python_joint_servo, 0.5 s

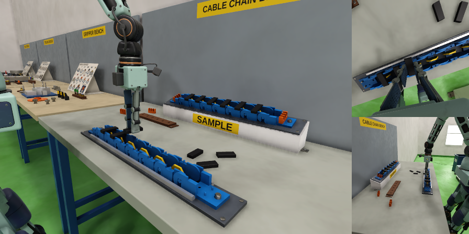R joints -7 29 -36 128 34 32 -47, 371 -150 90, 1 1 -100, -13 -99 -1, 22. Torso joints 426. Base. Camera 39 -666 282, 69 68 -26, 70 -71 2
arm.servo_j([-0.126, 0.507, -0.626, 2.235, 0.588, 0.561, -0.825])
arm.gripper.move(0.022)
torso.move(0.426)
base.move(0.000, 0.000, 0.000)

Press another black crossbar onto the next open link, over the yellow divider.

arm.servo_j([-0.025, 0.512, -0.566, 2.270, 0.586, 0.502, -1.008])
arm.gripper.move(0.000)
